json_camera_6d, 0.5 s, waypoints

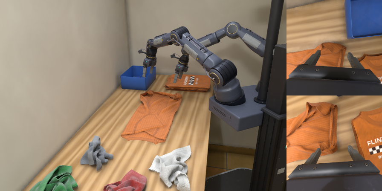R 244 -116 1824, -23 85 48, 46 -34 82, 90. L 32 -159 1865, -16 87 46, 51 -33 79, 90. Base. Camera 809, -5 -91 -41
{"right": {"position": [0.244, -0.116, 1.824], "rotation": [-0.856, -0.407, 0.318, 0.465, -0.337, 0.819], "gripper": 0.090}, "left": {"position": [0.032, -0.159, 1.865], "rotation": [-0.844, -0.366, 0.393, 0.512, -0.328, 0.794], "gripper": 0.090}, "base": [0.000, 0.000, 0.000]}

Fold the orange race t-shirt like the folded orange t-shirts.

{"right": {"position": [0.220, -0.083, 1.810], "rotation": [-0.866, -0.409, 0.288, 0.438, -0.344, 0.831], "gripper": 0.102}, "left": {"position": [0.026, -0.148, 1.890], "rotation": [-0.884, -0.329, 0.333, 0.444, -0.361, 0.820], "gripper": 0.102}, "base": [0.000, 0.000, 0.000]}
